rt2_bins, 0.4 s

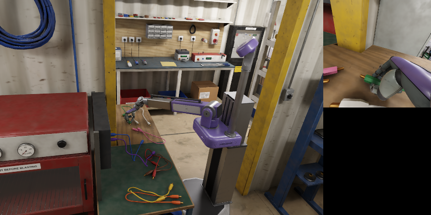R 623 -431 16, 11 48 -87, 99 -1 12, 15, tips 17 32 122, 24 62 123, 8 62 123, -8 29 72, -17 30 63. Base. Camera 954 1485 1157, -28 -85 -45, -96 28 8

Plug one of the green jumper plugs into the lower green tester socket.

0 128 128 128 128 128 128 254 129 131 126 127 126 128 128 126 128 128 127 125 128 128 125 128 128 128
